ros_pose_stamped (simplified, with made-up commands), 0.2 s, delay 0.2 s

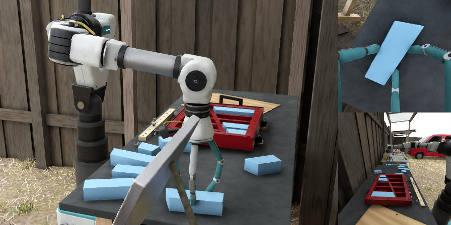R 635 -565 37, 0 0 -100, -16 99 0, 57, tips 0 -38 199, 28 18 199, -28 18 199. Base. Camera 883 -1421 521, -33 90 -30, 94 35 0
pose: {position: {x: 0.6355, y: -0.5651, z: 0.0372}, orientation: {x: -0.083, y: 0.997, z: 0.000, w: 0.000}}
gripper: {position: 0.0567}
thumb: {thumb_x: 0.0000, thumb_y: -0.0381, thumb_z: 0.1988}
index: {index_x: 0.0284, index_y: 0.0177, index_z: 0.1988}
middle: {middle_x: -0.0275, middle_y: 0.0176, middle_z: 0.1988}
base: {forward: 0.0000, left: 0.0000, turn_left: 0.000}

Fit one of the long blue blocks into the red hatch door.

pose: {position: {x: 0.6351, y: -0.5495, z: 0.0951}, orientation: {x: -0.078, y: 0.997, z: -0.005, w: -0.002}}
gripper: {position: 0.0617}
thumb: {thumb_x: 0.0000, thumb_y: -0.0365, thumb_z: 0.1989}
index: {index_x: 0.0337, index_y: 0.0175, index_z: 0.1998}
middle: {middle_x: -0.0330, middle_y: 0.0178, middle_z: 0.1996}
base: {forward: 0.0000, left: 0.0001, turn_left: 0.000}
